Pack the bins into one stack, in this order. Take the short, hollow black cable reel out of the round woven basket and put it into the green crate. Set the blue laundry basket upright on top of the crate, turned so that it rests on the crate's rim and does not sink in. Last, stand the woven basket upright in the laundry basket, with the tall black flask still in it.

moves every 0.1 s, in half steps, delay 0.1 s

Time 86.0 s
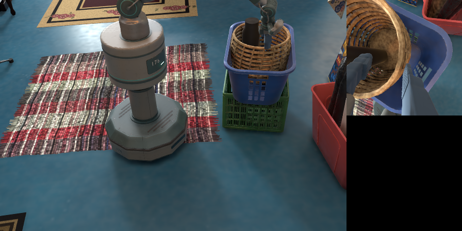C541 R605754680511597520500520402072e520636675

R445422501
R448430500
R460446501
R472462501
R486480500
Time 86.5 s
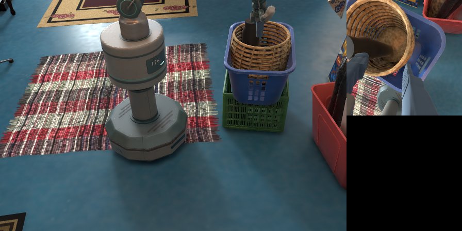C541 R594739680511597520501520402078e510620676

R494490499500500502503
hold
hold
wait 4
R496496500
hold
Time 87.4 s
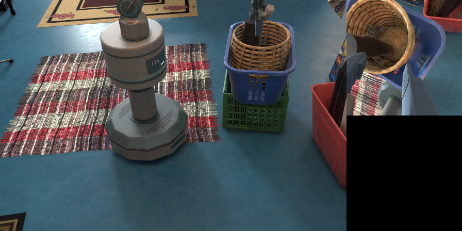C541 R594738680510598520500520402081e510620676

R496494498
hold
R498496500
hold
hold
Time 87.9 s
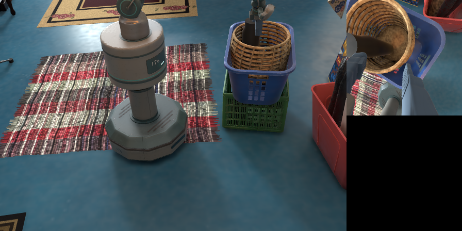C541 R593738680510598520500520402081e510620676

hold
hold
hold
hold
hold
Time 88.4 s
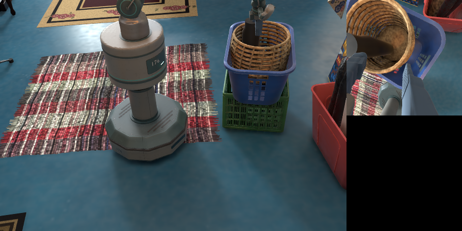C541 R593738680510598520500520402081e510620676

done
